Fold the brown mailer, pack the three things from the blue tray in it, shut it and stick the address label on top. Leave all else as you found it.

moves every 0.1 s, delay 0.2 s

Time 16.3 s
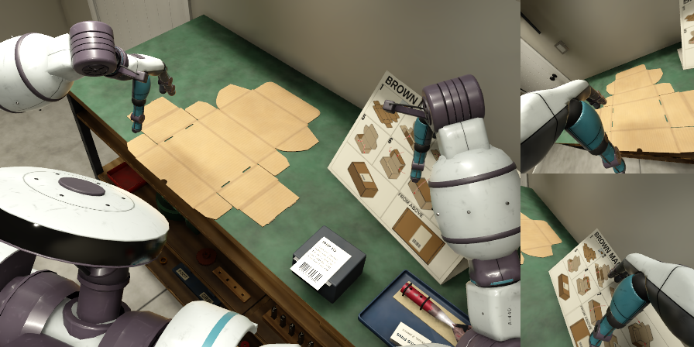C547 R581693444500600500539500592119t521486652i530630654m506630655e594714337 L434695485500600500460500408119t522514652i530370654m506370654e316686462

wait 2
B499503499
B499506497
B498509495
B497512494
B496515493
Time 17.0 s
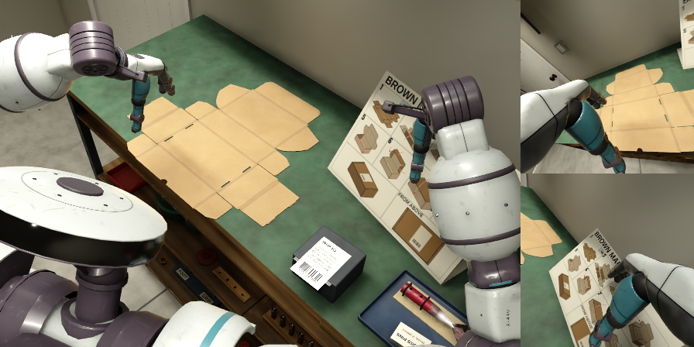C547 R580693443500600500540500592119t521486652i530630654m506630655e593714336 L433695485500600500460500408119t522514652i530370654m506370654e316686463

B496517491
B496519490
B495522489
B495525487
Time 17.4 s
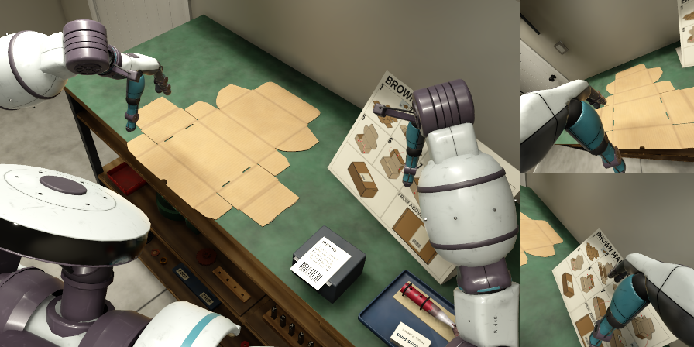C547 R576692440500600500542500591119t521486652i530630654m506630655e587714334 L430695486500600500458500409119t522514652i530370654m506370654e313686466

B494527486
B494529485
B493531485
B493533483
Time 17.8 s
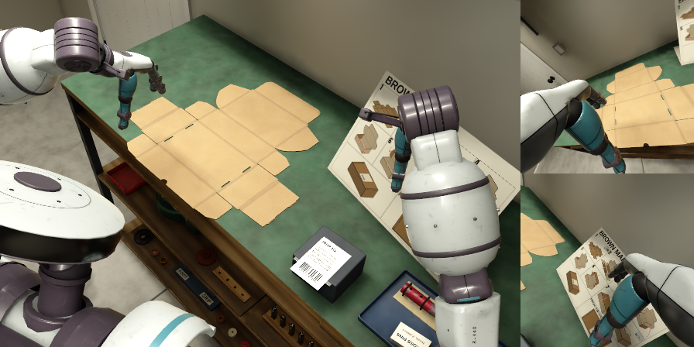C547 R570693436500600500545500589119t521486652i530630654m506630655e577714329 L426695488500600500454500411119t522514652i530370654m506370654e308686472

B492534482
B492536482
B492537482
B492538481
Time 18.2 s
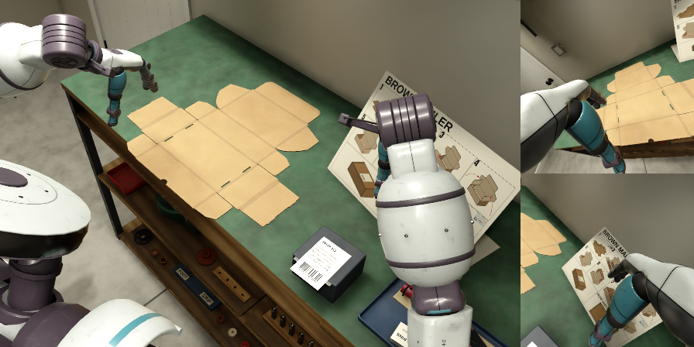C547 R561693431500600500550500587119t521486652i530630654m506630655e563714324 L420695490500600500450500414119t522514652i530370654m506370654e302686480

B492539480
B491540479
B491540479
B491540480
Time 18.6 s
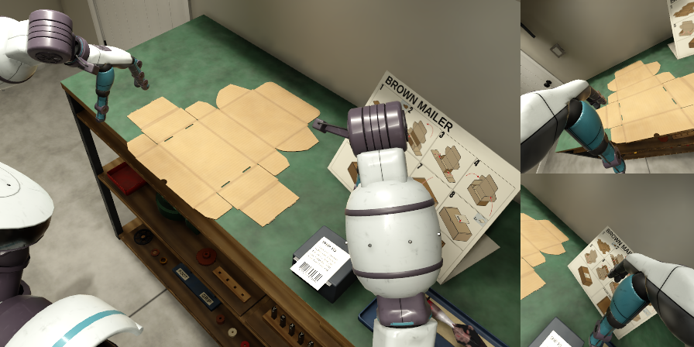C547 R551693426500600501555500584119t521486652i530630654m506630655e547714319 L414695493500600500445500417119t522514652i530370654m506370654e295686490

B491540480
B491540480
B492540480
B492539480
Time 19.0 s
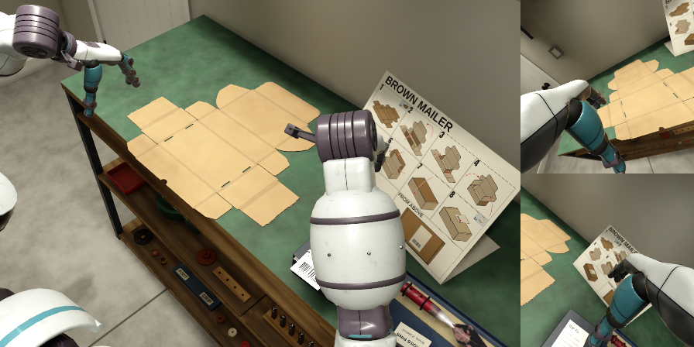C547 R540692421500600501560500580119t521486652i530630654m506630655e529714315 L407695496500600500440500420119t522514652i530370654m506370654e288686501

B492538480
B492537481
B492536482
B492534482
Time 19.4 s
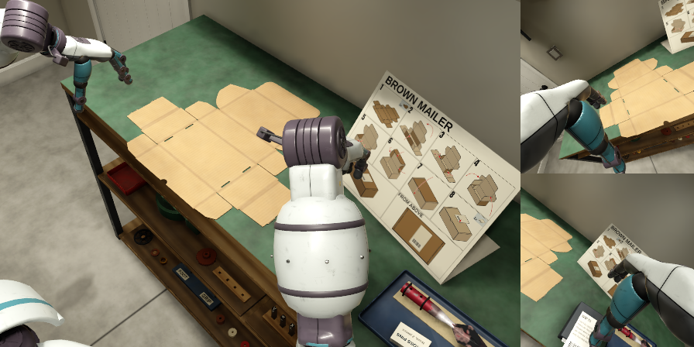C547 R529692417500600501565500576119t521486652i530630654m506630655e512714312 L401695500500600500435500424119t522514652i530370654m506370654e282686512

B493533483
B493531484
B494529486
B494527487
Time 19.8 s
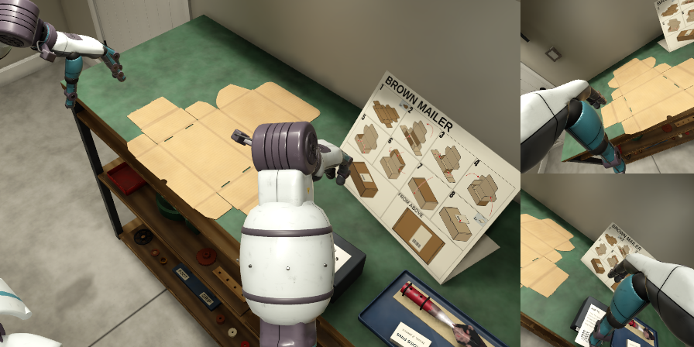C547 R519692414500600501569500573119t521486652i530630654m506630655e496714310 L396695504500600500431500427119t522514652i530370654m506370654e278686522

B494524487
B495522488
B496520490
B496517492
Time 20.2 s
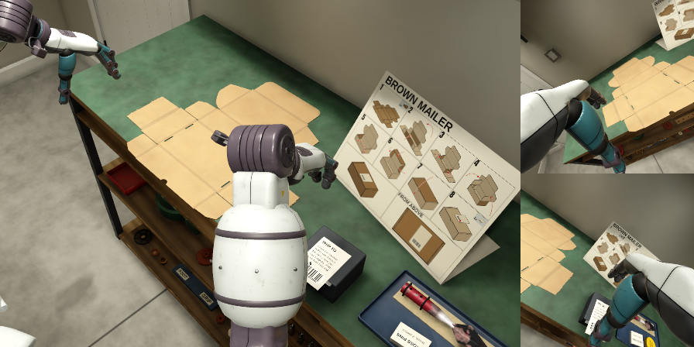C547 R512692412500600500571500570119t521486652i530630654m506630655e484714309 L392695507500600500428500430119t522514652i530370654m506370654e275686530

B497514493
B497512494
B498509495
B499506497
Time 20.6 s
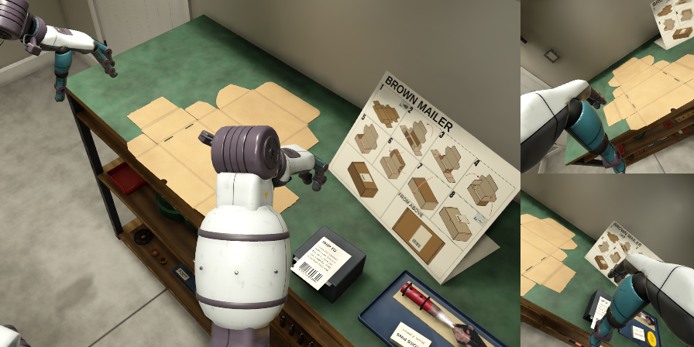C547 R507692411500600500573500568119t521486652i530630654m506630655e476714309 L389695509500600500427500432119t522514652i530370654m506370654e273686535

hold
hold
hold
hold
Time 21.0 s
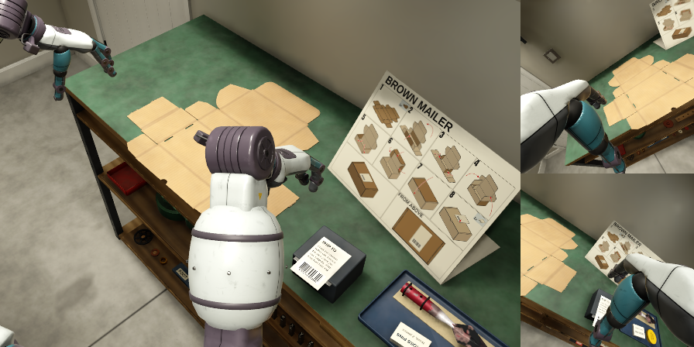C547 R505692411500600500574500568119t521486652i530630654m506630655e473714309 L389695510500600500426500433119t522514652i530370654m506370654e272686537

hold
hold
hold
hold
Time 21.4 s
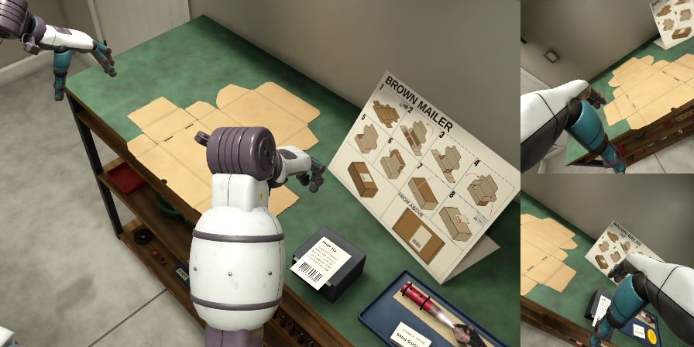C547 R506692411500600500574500568119t521486652i530630654m506630655e474714309 L389695509500600500426500433119t522514652i530370654m506370654e272686537

hold
R500496500e500499502 L500496500e503503500
R499490500e500495504 L500491500e507504500
R499485500e499490504 L500485500e508500500
R500481499e498485503 L499481499e507495499
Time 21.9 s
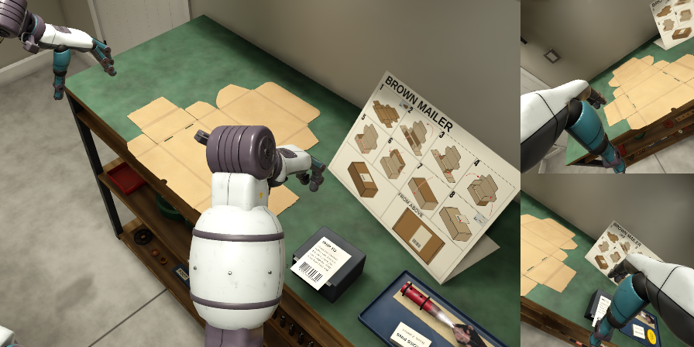C547 R506691411500600501574500568119t521486652i530630654m506630655e474714309 L389694510500600500426500433119t522514652i530370654m506370654e273686537

R500476499e498481504 L500476499e507490499
R500472500e499479506 L500473499501500500500e508488498
R500471500500500499500e500478507 L500471500e509486498
R500475500e499479504 L500475500e507485498
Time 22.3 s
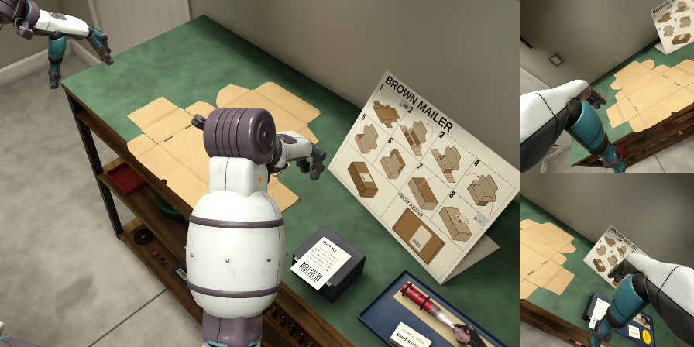C547 R505682411500600501574500568119t521486652i530630654m506630655e473707311 L389684509501600500426500433119t522514652i530370654m506370654e276684537

R500477500500500500500e499480503 L500476500e505485498
R500478500e499480502 L500479500e503485498
R500478500e499480502 L500479500e503485498
R500480500e498481501 L500480500e502485498
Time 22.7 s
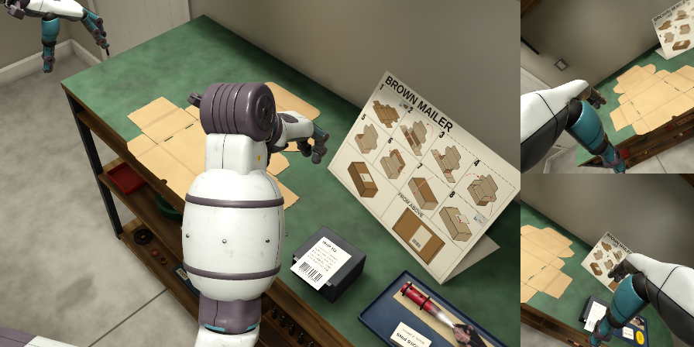C547 R505670411500600501574499568119t521486652i530630654m506630655e473698313 L389673509501600500426501433119t522514652i530370654m506370654e279678536

R500479500e498480501 L500479500e502483498
R500478500e498480501 L500478500e502483498
R500477500e498479501 L500477500e503483497
R500477500e497478500 L500477500e501482497
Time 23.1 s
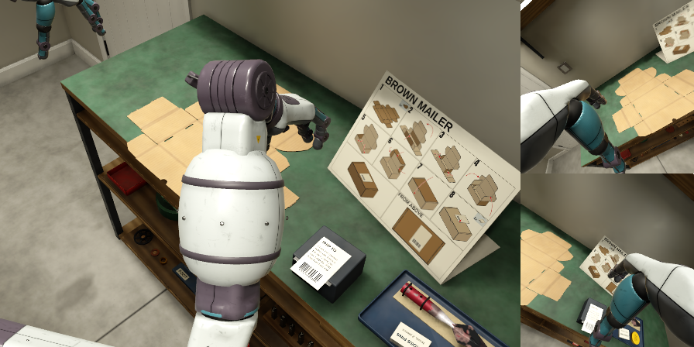C547 R505661411500600501574499568119t521486652i530630654m506630655e472689314 L388664509501600500426501433119t522514652i530370654m506370654e280671535

R499477500e497478500 L500477500e501481497
R499477500e497478500 L500477499e501482497
R500478500e497479500 L500479499e500483496
R500479500e496479500 L500479500e500483496
